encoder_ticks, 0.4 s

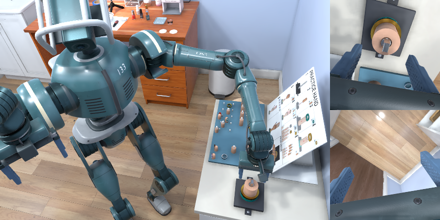R joints -5 125 39 117 -45 98 -136, 306 -282 490, 0 0 -100, 0 100 0, 110. L joints 83 44 -103 76 -91 71 -18, 533 291 120, 0 0 -100, -78 -63 0, 73. Torso joints 403. Base. Camera 837 -217 1036, -61 36 -70, 59 80 -10
1986,3468,2487,3374,1538,3160,499,110,2990,2548,877,2917,1013,2859,1847,73,403,0,0,2048

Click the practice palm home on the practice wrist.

1986,3468,2487,3374,1538,3160,499,110,3043,2718,852,3070,1008,2875,1826,41,403,0,0,2048
